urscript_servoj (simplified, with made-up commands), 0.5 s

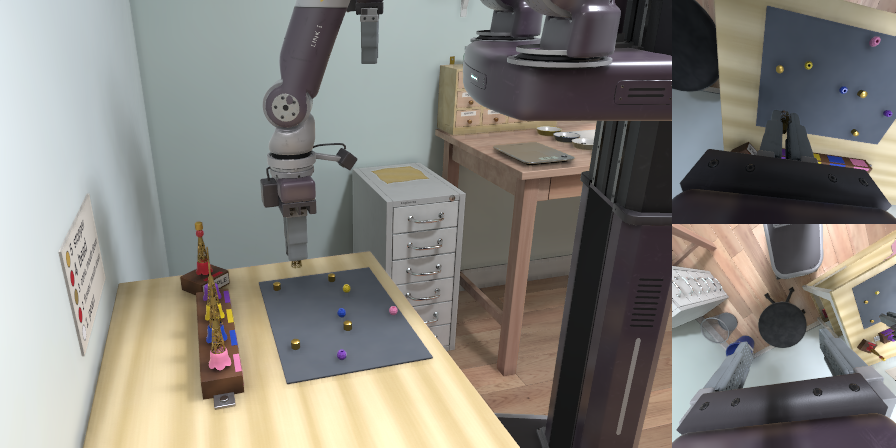R joints -11 7 6 134 0 33 11, 321 -139 330, 0 0 -100, 0 100 0, 94. L joints 3 30 69 60 0 22 16, 422 208 75, 0 0 -100, -34 94 0, 12. Torso joints 834. Base. Camera 285 980 431, 9 -92 -37, -100 -9 -2
right: servoj([-0.1908, 0.1190, 0.1051, 2.3393, 0.0001, 0.5786, 0.1907])
right: rq_move(0)
left: servoj([0.0535, 0.5187, 1.1971, 1.0511, 0.0066, 0.3766, 0.2821])
left: rq_move(224)
set_torso([0.834])
set_base([0.000, 0.000, 0.0000])

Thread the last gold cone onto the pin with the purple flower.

right: servoj([-0.1910, 0.1180, 0.1050, 2.3400, -0.0001, 0.5784, 0.1911])
left: servoj([0.1539, 0.6164, 0.9449, 0.8974, 0.0012, 0.6882, 0.1870])
left: rq_move(229)
